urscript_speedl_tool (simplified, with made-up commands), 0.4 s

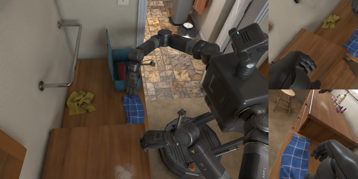R 27 874 648, 0 100 0, -21 0 -98, 45, tips 15 17 124, 21 77 125, 4 77 125, -12 77 122, -28 79 109. L 108 783 287, 0 100 -1, 98 0 -22, 30, tips 15 -24 124, 21 -70 125, 4 -69 125, -13 -70 122, -28 -71 109. Base. Camera 1021, 3 80 60, 100 -3 0

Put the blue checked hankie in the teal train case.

right: speedl(in_tool([0.024, 0.066, 0.087, 0.01, -0.04, -0.47]), a=5)
right: rq_move(117)
right: set_thumb([0.000, -0.008, 0.000])
right: set_index([0.000, 0.008, 0.000])
right: set_middle([0.000, 0.009, 0.000])
right: set_ring([0.000, 0.007, 0.000])
right: set_little([0.000, 0.008, 0.000])
left: speedl(in_tool([0.000, -0.001, 0.000, 0.00, 0.00, 0.00]), a=5)
left: rq_move(174)
left: set_thumb([0.000, 0.000, 0.000])
left: set_index([0.000, 0.000, 0.000])
left: set_middle([0.000, 0.000, 0.000])
left: set_ring([0.000, 0.000, 0.000])
left: set_little([0.000, 0.000, 0.000])
set_base([0.000, 0.000, 0.000])
